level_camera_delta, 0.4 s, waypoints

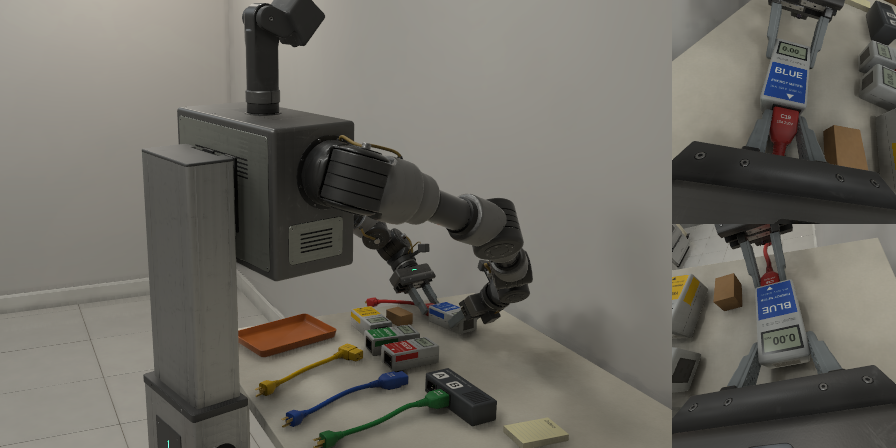R 321 775 1942, -41 67 61, 83 0 55, 60. L 249 781 2040, 44 61 -66, -83 1 -55, 33. Base. Camera 809, 0 26 96, 100 0 0

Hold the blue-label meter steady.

R502500498500500500490 L498501504500500500467
